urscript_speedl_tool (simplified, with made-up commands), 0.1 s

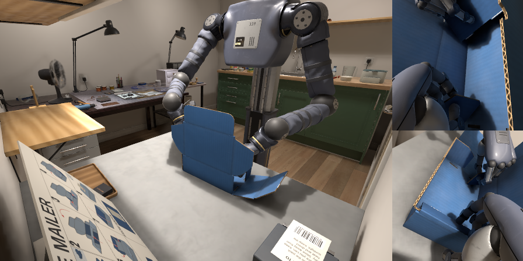R -8 388 692, 0 100 -1, 73 0 -68, 26, tips 15 21 124, 15 80 125, 6 44 66, -10 41 61, -21 40 55. L 118 406 550, -20 93 -30, 97 15 -19, 0, tips 15 -39 102, 19 -54 109, 6 -46 60, -10 -43 56, -22 -42 50. Base. Camera 440, 0 39 92, 100 0 0

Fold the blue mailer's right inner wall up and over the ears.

right: speedl(in_tool([-0.001, 0.012, 0.002, 0.00, 0.00, 0.00]), a=5)
right: rq_move(207)
right: set_thumb([0.000, 0.015, -0.005])
right: set_index([0.005, -0.016, -0.004])
right: set_middle([0.000, 0.000, 0.000])
right: set_ring([0.000, 0.000, 0.000])
right: set_little([0.000, 0.000, 0.000])
left: speedl(in_tool([0.000, 0.000, 0.000, 0.00, 0.00, 0.00]), a=5)
left: rq_move(255)
left: set_thumb([0.000, 0.000, 0.000])
left: set_index([0.000, 0.000, 0.000])
left: set_middle([0.000, 0.000, 0.000])
left: set_ring([0.000, 0.000, 0.000])
left: set_little([0.000, 0.000, 0.000])
set_base([0.000, 0.000, 0.00])
